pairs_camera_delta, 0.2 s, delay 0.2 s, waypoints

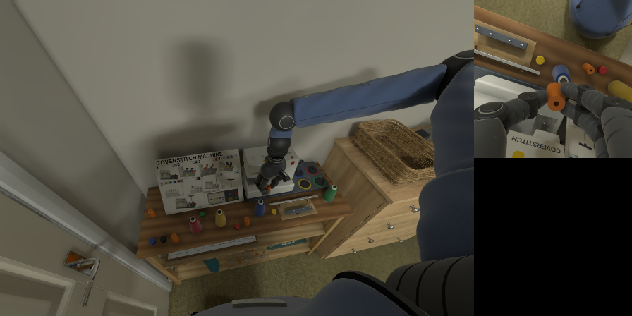R 142 129 796, -1 70 72, -89 32 -33, 16, tips 0 -18 176, 15 19 177, -15 20 178. Base. Camera 881, 0 -70 -71

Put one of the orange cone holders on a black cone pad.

position x=+65 y=-18 z=-1 rotation rx=-0.1 ry=+1.7 rz=+1.1 grip=-13 thumb thumb_x=+0 thumb_y=+9 thumb_z=-3 index index_x=+0 index_y=-6 index_z=-2 middle middle_x=+0 middle_y=-7 middle_z=-2 | base forward=+0 left=+0 turn_left=+0.0
